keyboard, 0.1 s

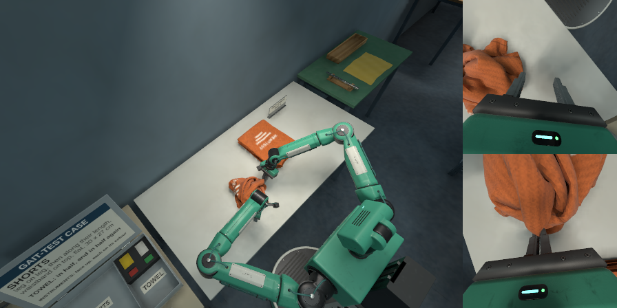R 146 1365 733, -24 94 -23, -67 1 74, 4. L 87 1326 499, -1 100 0, -25 0 -97, 60. Base. Camera 2240, -3 82 56, 100 4 0

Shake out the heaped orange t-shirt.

R> d4 r12 w5 x4
